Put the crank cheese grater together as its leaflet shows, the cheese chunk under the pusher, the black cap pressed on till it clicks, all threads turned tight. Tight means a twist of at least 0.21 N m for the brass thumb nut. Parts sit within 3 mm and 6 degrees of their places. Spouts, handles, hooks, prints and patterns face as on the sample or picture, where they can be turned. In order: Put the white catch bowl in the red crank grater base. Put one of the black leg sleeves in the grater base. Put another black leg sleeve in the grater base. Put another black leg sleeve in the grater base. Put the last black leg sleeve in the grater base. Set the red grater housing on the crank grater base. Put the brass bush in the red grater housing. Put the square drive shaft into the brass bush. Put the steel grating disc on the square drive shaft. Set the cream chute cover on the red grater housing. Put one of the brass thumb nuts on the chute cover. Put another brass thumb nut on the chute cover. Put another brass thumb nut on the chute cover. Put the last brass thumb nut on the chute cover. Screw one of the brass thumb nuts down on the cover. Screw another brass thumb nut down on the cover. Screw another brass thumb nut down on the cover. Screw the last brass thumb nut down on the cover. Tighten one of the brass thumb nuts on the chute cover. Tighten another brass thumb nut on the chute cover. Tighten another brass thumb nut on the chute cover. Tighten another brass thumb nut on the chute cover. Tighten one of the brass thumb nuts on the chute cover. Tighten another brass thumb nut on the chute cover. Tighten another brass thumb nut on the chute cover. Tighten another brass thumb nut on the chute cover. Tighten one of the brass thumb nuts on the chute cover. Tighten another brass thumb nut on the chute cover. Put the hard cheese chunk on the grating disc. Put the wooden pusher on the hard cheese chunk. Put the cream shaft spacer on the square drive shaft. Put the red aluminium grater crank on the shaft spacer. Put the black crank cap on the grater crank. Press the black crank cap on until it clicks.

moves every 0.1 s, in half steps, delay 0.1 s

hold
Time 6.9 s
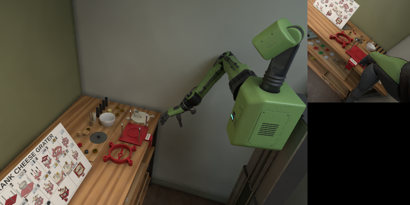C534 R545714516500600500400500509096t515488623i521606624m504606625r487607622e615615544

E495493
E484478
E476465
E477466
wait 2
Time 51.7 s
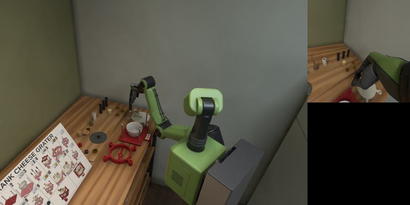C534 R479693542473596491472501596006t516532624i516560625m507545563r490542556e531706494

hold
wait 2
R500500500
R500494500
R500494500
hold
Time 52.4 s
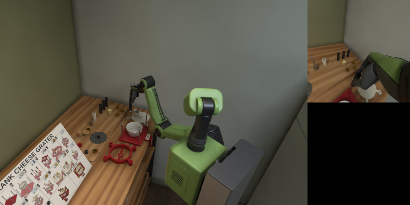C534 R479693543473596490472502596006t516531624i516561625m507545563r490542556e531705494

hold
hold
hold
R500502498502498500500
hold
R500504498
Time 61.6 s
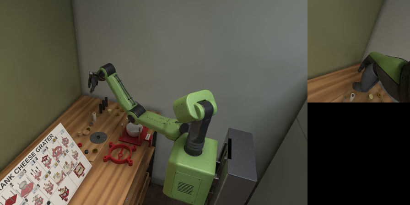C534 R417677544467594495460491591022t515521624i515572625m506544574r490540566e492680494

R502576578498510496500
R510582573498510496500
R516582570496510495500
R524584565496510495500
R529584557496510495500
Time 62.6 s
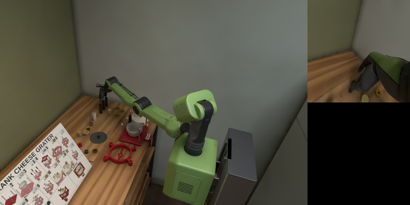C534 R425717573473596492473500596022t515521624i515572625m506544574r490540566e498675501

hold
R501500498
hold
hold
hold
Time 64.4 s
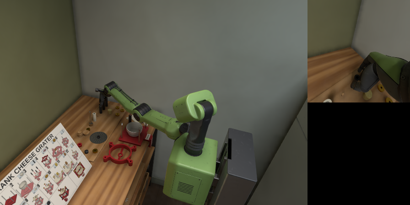C534 R425722570473596494476500597022t515521624i515572625m506544574r490540566e499684500

R500516500
hold
hold
hold
Rt500504500i500496500
hold
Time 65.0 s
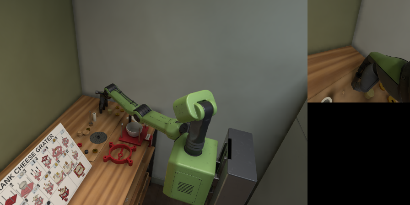C534 R425725570473596494476500597022t515521624i515572625m506544574r490540566e499685500

Rt500504500i500496500
Rt500503500i500495500
Rt500503500
Rt500503500i500495500
Rt500503500i500495500
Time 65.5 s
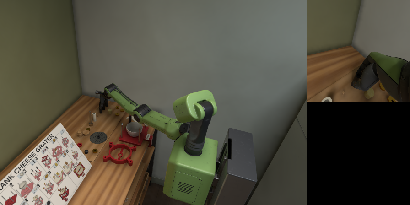C534 R425725570473596494476500597013t515527624i515565625m506544574r490540566e499685500

Rt500503500i500495500
Rt500503500i500495500
Rt500504500
Rt500502500i500497499
Rt500506498i501493497m500500498r500500498
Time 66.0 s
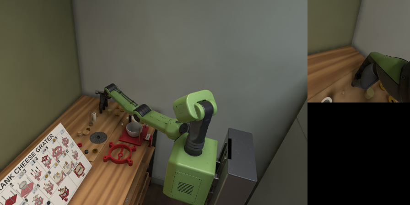C534 R425725570473596494476500597007t515530624i515561626m506544574r490540566e499685500

Rt501510497i502489496m500500497r500500497
Rt501511497m500500497r500500497
R498500499t501511497m500500497r500500497
Rm500500497r500500497
Ri501490497m500500497
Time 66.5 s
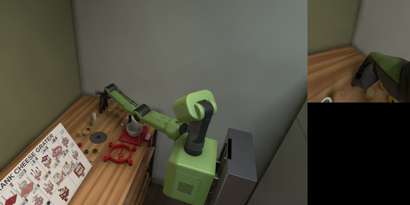C534 R425725570473596494476500597006t515530624i516559625m506544571r490540562e499685500

Rm500500497r500501497
R500496500
R500490500m500500497r500501497
R500482500
R500478500t502510497m500500497r500501498
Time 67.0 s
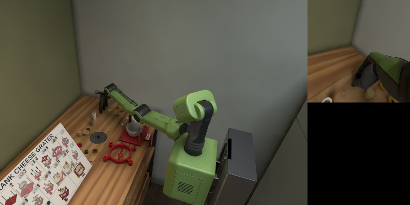C534 R424724570473596494476500597006t515531624i516559625m506544566r490541558e499684500

R500470500
R498458499500498500500m500501497r500501499
R499444497497498501500
R499432495496500502500
R500428493495502504500
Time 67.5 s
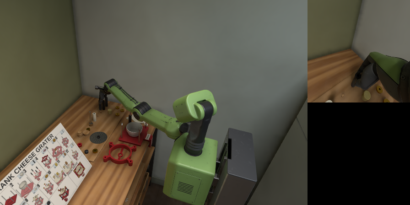C534 R424713570473596492475501597007t515531624i516560625m507545562r490543556e498679501

R500432493493500503500
R500446493495500501500
R500458493496500502500
R500474496
hold
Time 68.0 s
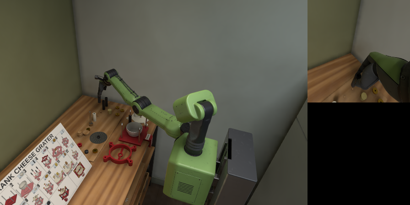C534 R424698568470595489476504597007t515531624i516560625m507545562r490543556e497671501

hold
R500500500
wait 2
R500498500
R500490500e500490500
R500478500e500478500
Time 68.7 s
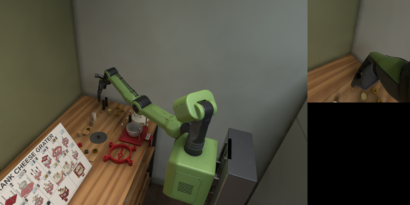C534 R424697568470595489476504597007t515531624i516560625m507545562r490543556e497670501

R499466497e500466500
R499458497e500458500
R498450499e500452500
R500446500e500450500
R500446500e500450500
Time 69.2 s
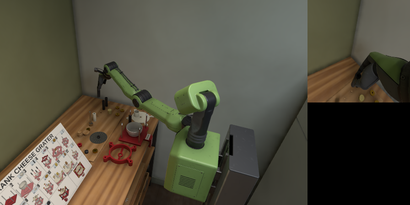C534 R424685568470595489476504597007t515531624i516560625m507545562r490543556e497659501

R500450500e500452500
R500454500e500454500
R500452500e500454500
R500452500e500454500
R500454500e500454500
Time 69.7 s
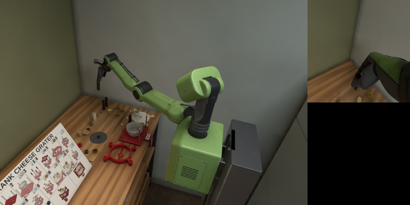C534 R424672568470595489476504597007t515531624i516560625m507545562r490543556e497646501

R500454500e500454500
R498454499e500454500
R498454499e500454500
R498454499e500454500
R500454500e500454500
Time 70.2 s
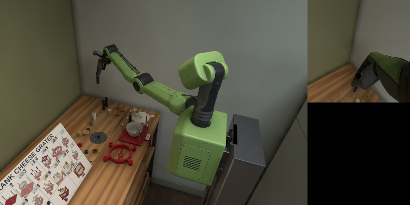C534 R424659568470595489476504597007t515531624i516560625m507545562r490543556e497634501

R500452500e500454500
R500454500e500454500
R500458500e500458500
R500470500e500464500
R498480499e500478500
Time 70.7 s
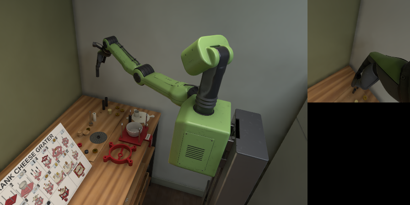C534 R424648568470595489476504597007t515531624i516560625m507545562r490543556e497622501

hold
hold
hold
hold
hold
B500500496
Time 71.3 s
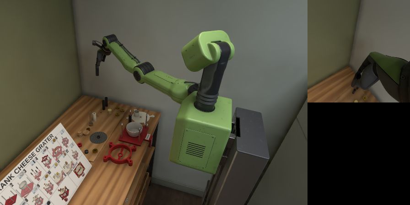C534 R424647568470595489476504597007t515531624i516560625m507545562r490543556e497621501

B500500492
B500500492
hold
hold
hold
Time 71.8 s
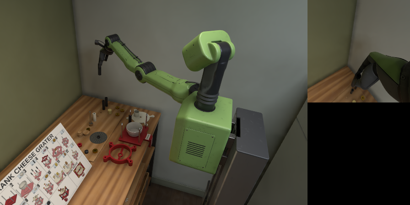C534 R427647570470595489477504597007t515531624i516560625m507545562r490543556e499621502

hold
hold
hold
R502506497500502500500
R503514490501504498500
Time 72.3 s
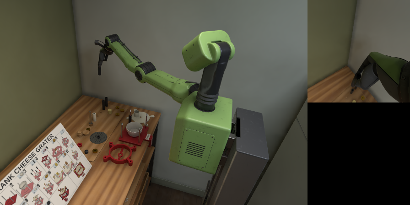C534 R427648570470595489478504597007t515531624i516560625m507545562r490543556e499622502

R505524482504504498500
R509530475504506498500
R514538467504506498500
R519542458504506498500
R524546447504506498500
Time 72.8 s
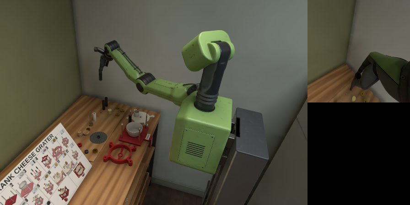C534 R430655564471596494482501598007t515531624i516560625m507545562r490543556e501636501

R528546440504504498500
R533546434504504498500
R538544430
R544544424501502498500
R549544418
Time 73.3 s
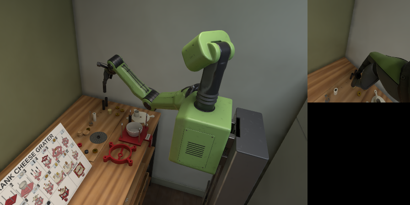C534 R440669545473596498486498599007t515531624i516560625m507545562r490543556e514663496

R553542415498502499500
R556538414
R559534416
R564532417
R565528418497500501500
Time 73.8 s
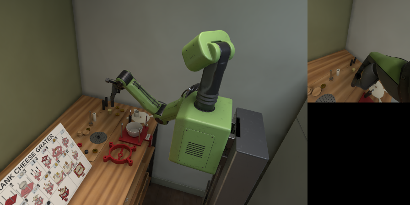C534 R456679523473596498487498599007t515531624i516560625m507545562r490543556e531679489

R565524422496500500500
R556530435
R540536454497498498500
R519540474497496498500
R505538491498496499500
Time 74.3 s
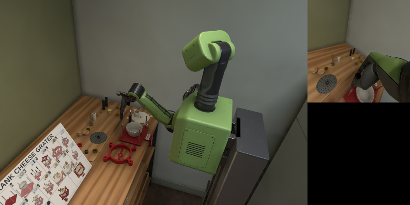C534 R469688508473596495486501599007t515531624i516560625m507545562r490543556e545687484

R498524499
R498508499
hold
hold
hold
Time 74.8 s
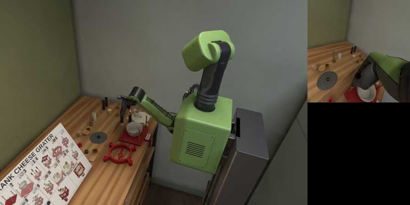C534 R469691508473596495485501599007t515531624i516560625m507545562r490543556e547688483

R499502497500498500500
R501504494501496498500
hold
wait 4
R500502500
R502506501
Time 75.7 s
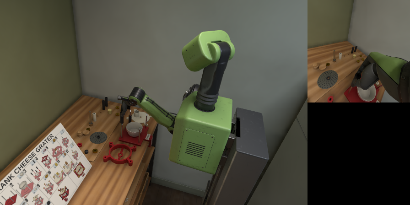C534 R469692507474596494483501599007t515531624i516560625m507545562r490543556e547688482

R502508501
R501506498
R499506497
R498506499501498503500
hold
